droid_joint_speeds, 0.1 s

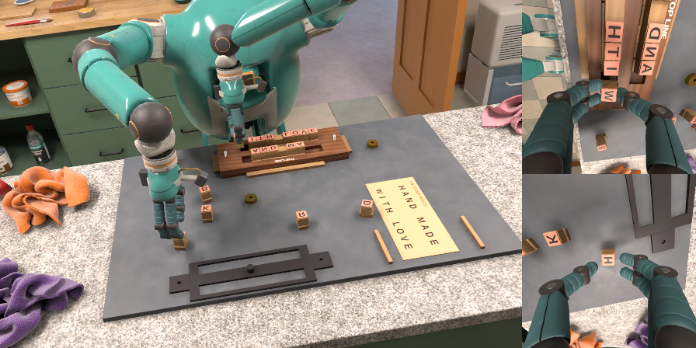R joints 127 47 -102 53 115 -85 44, 659 -186 934, 0 0 -100, 97 -24 0, 31, tips 0 -25 145, 12 23 147, -12 23 147. L joints 146 39 -96 119 -72 68 105, 357 -32 932, 13 0 -99, 99 0 13, 17, tips 0 18 145, 12 -16 147, -12 -17 146. Torso joints 392. Base. Camera 1439 -65 1605, -80 6 -60, 14 99 -9

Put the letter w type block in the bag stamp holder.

[-0.02, -0.01, 0.00, -0.01, -0.01, 0.02, 0.04, 0.75, 0.000, 0.000, 0.000, 0.000, 0.000, 0.000, 0.000, 0.000, 0.000, -0.01, 0.02, -0.03, -0.01, 0.00, 0.04, 0.00, 0.98, 0.000, 0.000, 0.000, 0.000, 0.000, 0.000, 0.000, 0.000, 0.000, 0.000, 0.000, 0.000, 0.00]
